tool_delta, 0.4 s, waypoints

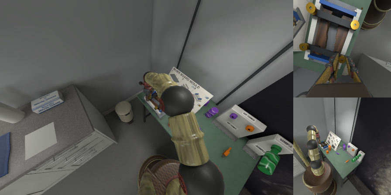R 17 787 510, 0 100 0, -52 0 -85, 24. Base. Camera 874, 0 84 55, 100 0 0

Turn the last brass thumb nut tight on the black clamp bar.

R501498499500500564510 B500500500
